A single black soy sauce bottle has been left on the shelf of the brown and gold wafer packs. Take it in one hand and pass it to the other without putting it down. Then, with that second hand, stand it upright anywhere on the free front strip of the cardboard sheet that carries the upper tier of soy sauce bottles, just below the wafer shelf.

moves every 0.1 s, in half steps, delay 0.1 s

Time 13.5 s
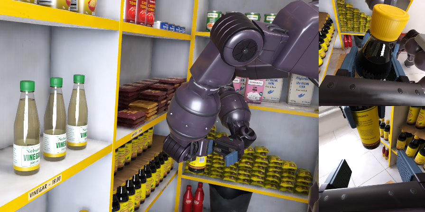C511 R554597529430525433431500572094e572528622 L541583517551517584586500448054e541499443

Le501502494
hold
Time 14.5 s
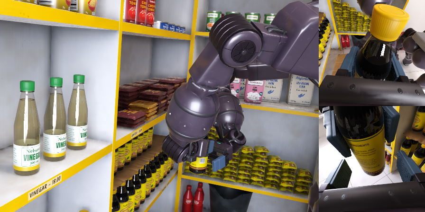C511 R539598513430525433431500572094e568529608 L541583517551517584585500448054e541500443

R475498475
R485500485
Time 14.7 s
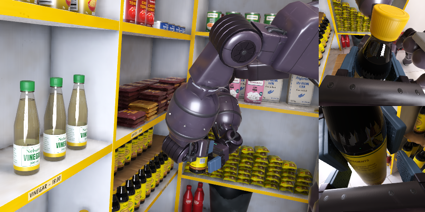C511 R536598510430525433431500572094e568529606 L541583517551517584585500448054e541499443

hold
hold
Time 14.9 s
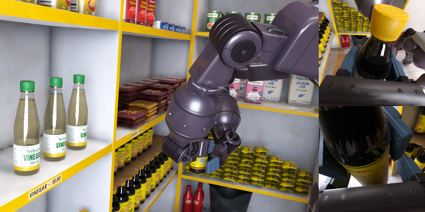C511 R535598509430525433431500572094e567529605 L541583517551517584585500448054e541499443

hold
hold
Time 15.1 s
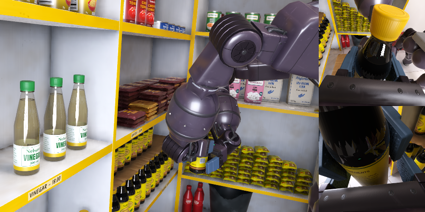C511 R535598509430525433431500572094e567529605 L541583517551517584585500448054e541499443

R500500500500500500460
R500500500500500500460
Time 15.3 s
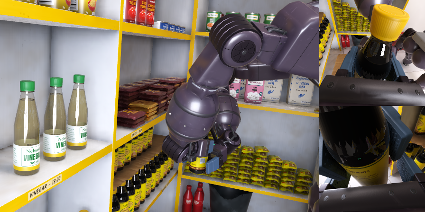C511 R535598509430525433431500572094e567529605 L541583517551517584585500448054e541499443

R500498500500500500460
R502500501500500500460
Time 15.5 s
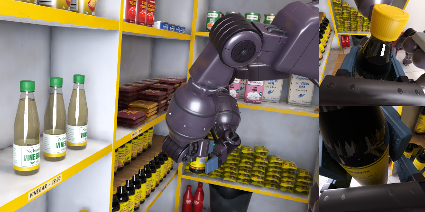C511 R535598509430525433431500572073e567529605 L541583517551517584585500448054e541499443

R500500500500500500460
R500500500500500500460
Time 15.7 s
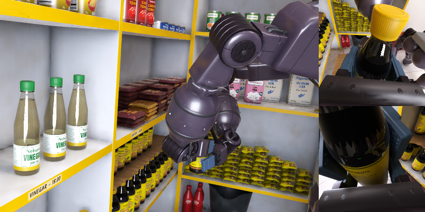C511 R535598509430525433431500572054e568529605 L541583517551517584585500448054e541500443

R500500500500500500490
R500500500500500500490
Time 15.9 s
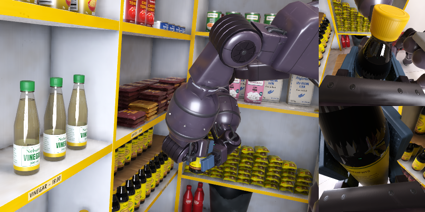C511 R535598509430525433431500572054e568529605 L541583517551517584585500448053e541500443

R500500500500500500490
hold
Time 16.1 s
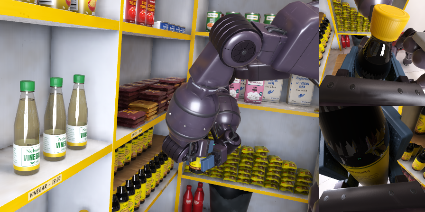C511 R535598509430525433431500572053e568529605 L541583517551517584585500448053e541499443

hold
hold
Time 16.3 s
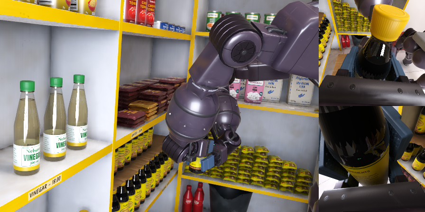C511 R535598509430525433431500572053e568529605 L541583517551517584585500448053e541500443

hold
hold
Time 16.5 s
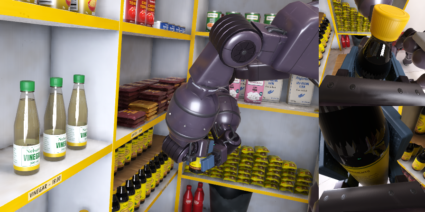C511 R535598509430525433431500572053e568529605 L541583517551517584585500448053e541500443

L500500500500500500529
hold
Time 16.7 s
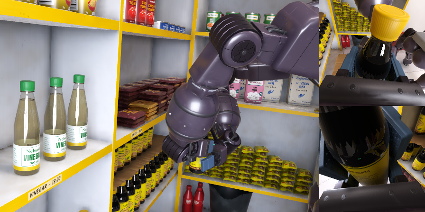C511 R535598509430525433431500572053e568529605 L541583517551517584585500448053e541500443

hold
R500498500
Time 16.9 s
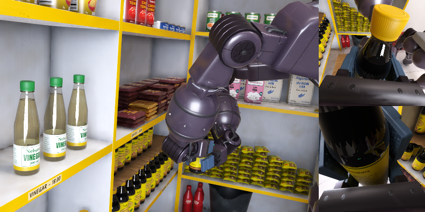C511 R535598509430525433431500572053e568529605 L541583517551517584585500448054e541500443

hold
hold
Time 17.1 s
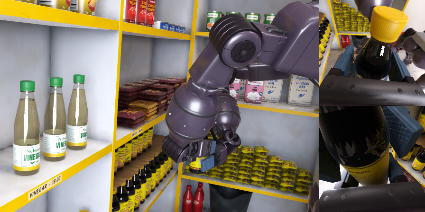C511 R535598510430525433431500572054e568529605 L541583517551517584585500448082e541500443

hold
hold
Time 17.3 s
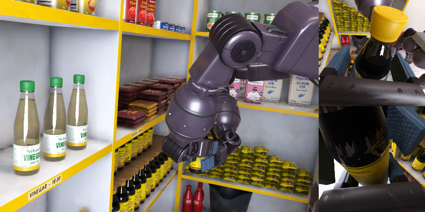C511 R535598510430525433431500572054e568529605 L541583517551517584585500448082e541500443

R506498506 L493498487
R517498516 L479494466
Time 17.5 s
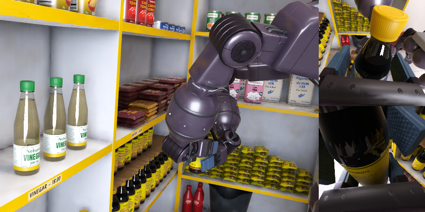C511 R536598510430525433431500572054e568529605 L540583516551517584585500448082e542499443

R521502529500504500500 L467488444
R515506544499512502500e506504526 L460486431
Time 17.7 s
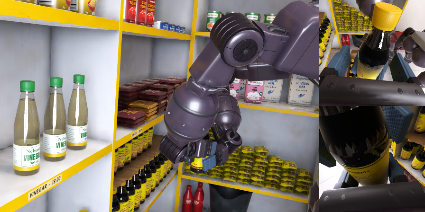C511 R538598513429525434432500573054e568530608 L537582511551517584585500448082e542498440

R500512555499522502500 L457486424
R481518560500530500500 L454488425e513498471
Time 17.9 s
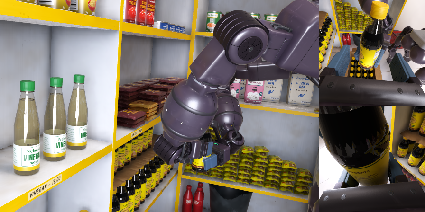C511 R538599518425524439437500578054e569531611 L532580503551517584585500448082e544498437

R467522562500536500500 L456488429
R461522561500538500500 L462488436
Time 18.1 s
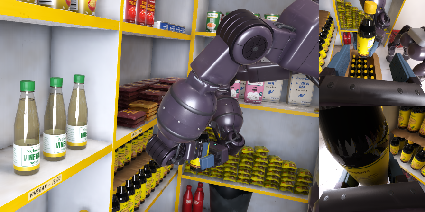C511 R535602525418524449447500585054e570533613 L528579495551517584585500448082e545498435

R462522559500536500500 L473490454
R462522559499536502500e509524505 L486496479
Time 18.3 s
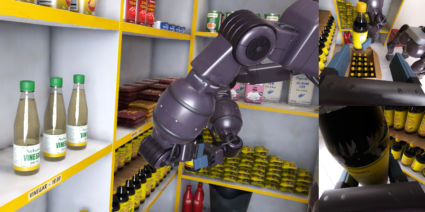C511 R531604531412525460459500591054e572536614 L524578490551517584585500448082e546498433

R462524559499538502500
R462524559500538500500
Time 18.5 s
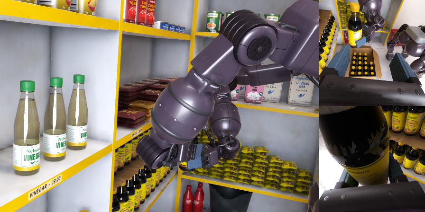C511 R527607537407524472472500596054e573539615 L524578489551517584585500448082e546498433

R461524561500538500500
R458524561500538500500
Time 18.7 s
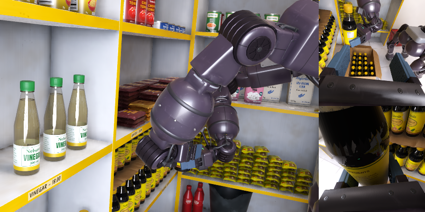C511 R522609543404524485485500599054e574542615 L524578489551517584585500448082e546498433

R452530556500532500500e509526491
R441536550500524500500e506524485
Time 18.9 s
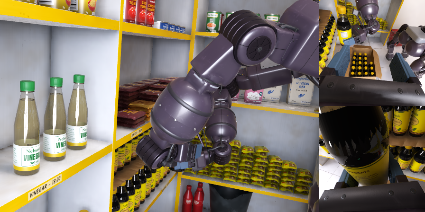C511 R518613549403524497497500600054e575545614 L524578490551517584585500448082e545498433

R437540541502516501500e504524480
R441540530e504522480
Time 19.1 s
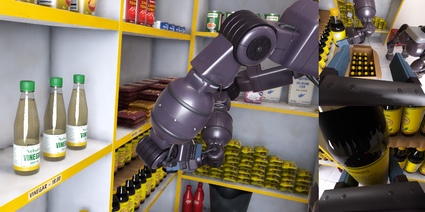C511 R511617554403524504504500600054e576548612 L524578490551517584585500448082e545498433

R456526515
R478510507 L501498498
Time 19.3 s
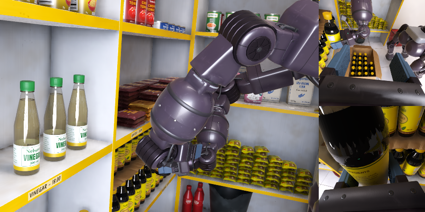C511 R506621556403524505505500600054e576550610 L524578490551517584585500448082e545498433

hold
hold
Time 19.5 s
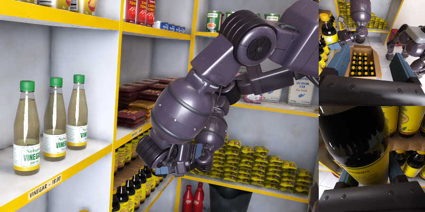C511 R505621556403524504504500600054e576550610 L524578489551517584585500448082e546498433

hold
hold
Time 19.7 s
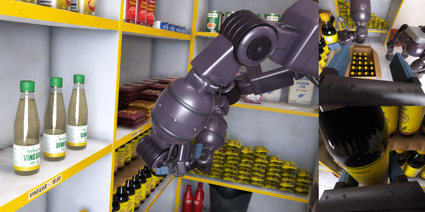C511 R505621556403524504504500600054e576550610 L524578489551517584585500448082e546498433

hold
R501496498
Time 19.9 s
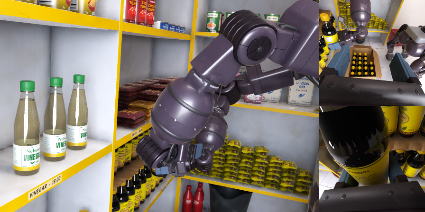C511 R505621556403524504504500600054e576550610 L524578489551517584585500448082e546498433

hold
hold
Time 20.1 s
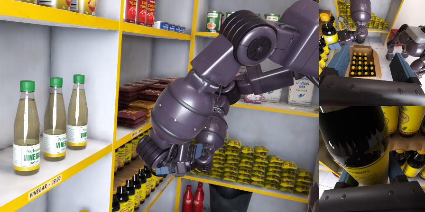C511 R505621556403524504504500600054e576550610 L524578489551517584585500448082e546498433

hold
R461508513
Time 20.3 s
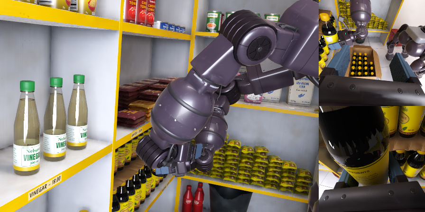C511 R505621556403524504504500600054e576550610 L524578489551517584585500448082e546498433

R423518525
R409514530
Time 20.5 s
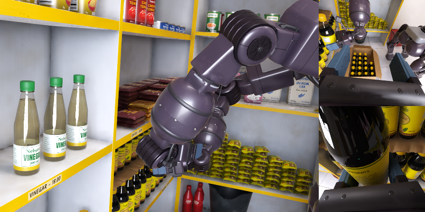C511 R497623558403524504504500600054e576551608 L524578489551517584585500448082e546498433

R419506529
R427498527e497502464
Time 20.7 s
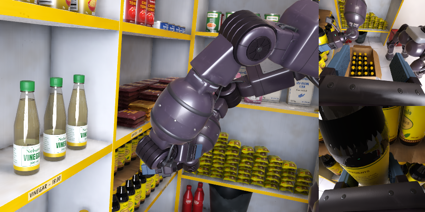C511 R489624561403524504504500600054e576553604 L524578490551517584585500448082e546498433

R438498523
R450496516
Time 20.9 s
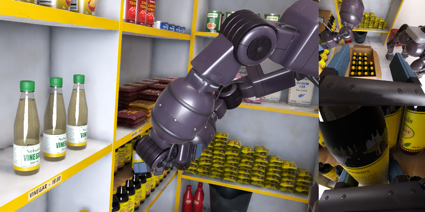C511 R482624564403524504504500600054e576553600 L524578489551517584585500448082e546498433

R463498514
R478502507
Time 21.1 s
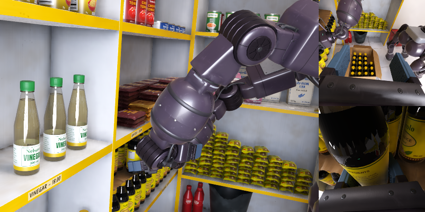C511 R477624565403524504504500600054e576554597 L524578489551517584585500448082e546498433

R493504501
R500506500
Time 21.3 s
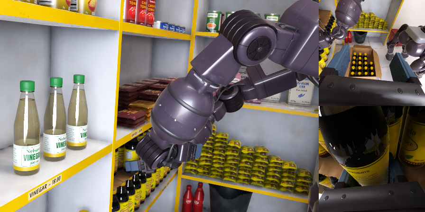C511 R476624566403524504504500600054e577555596 L524578489551517584585500448082e546498433

R500506500
hold
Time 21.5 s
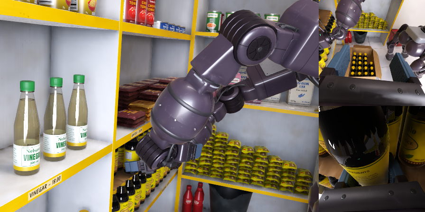C511 R476625566403524504504500600054e577556595 L524578489551517584585500448082e546498433

hold
hold
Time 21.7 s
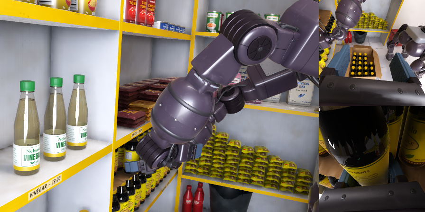C511 R476625566403524504504499600054e577556595 L524578489551517584585500448082e546498433

R502504501498500499518
hold
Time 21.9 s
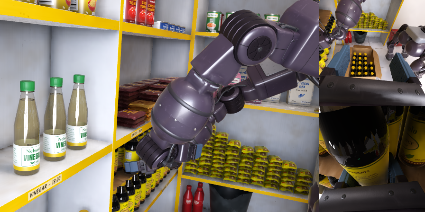C511 R476625566403524504504500600054e577556595 L524578489551517584585500448082e546498433

hold
hold
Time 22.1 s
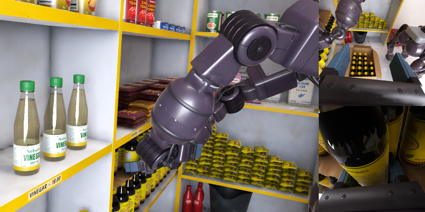C511 R476625566403525504504500600071e577556595 L524578489551517584585500448082e546498433

hold
hold
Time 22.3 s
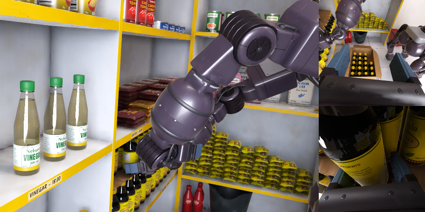C511 R476625566403524504504500600072e577556595 L524578489551517584585500448082e546498433

R510500498
R526500498
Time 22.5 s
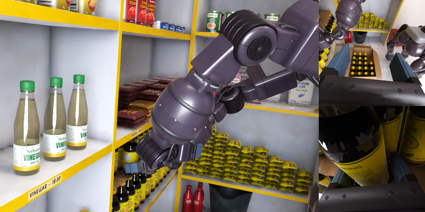C511 R477625566403524504504500600072e577556596 L524578489551517584585500448082e546498433

R545496497
R560494498
